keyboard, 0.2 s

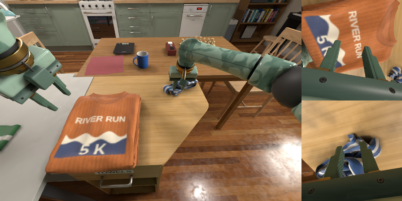R 135 389 466, 0 98 21, -100 0 0, 30. L -247 232 231, 1 98 22, 35 -21 91, 41. Base. Head 0 46. Camera 1217, 0 72 70, 100 0 0

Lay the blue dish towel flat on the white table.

R> f2
